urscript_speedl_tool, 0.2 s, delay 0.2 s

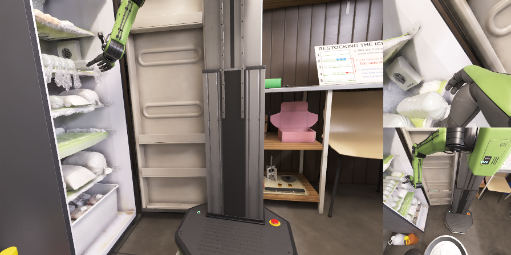R -488 -145 1080, -92 32 22, 22 -6 97, 69, tips 15 5 124, 21 89 126, 4 88 125, -12 89 122. Base. Camera 882, -1 19 98, 100 5 0

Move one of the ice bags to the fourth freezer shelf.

speedl(in_tool([0.013, 0.005, 0.063, 0.00, 0.00, 0.00]), a=5)
rq_move(72)
set_thumb([0.000, 0.000, 0.000])
set_index([0.000, 0.000, 0.000])
set_middle([0.000, 0.000, 0.000])
set_ring([0.000, 0.000, 0.000])
set_base([0.000, 0.000, 0.00])
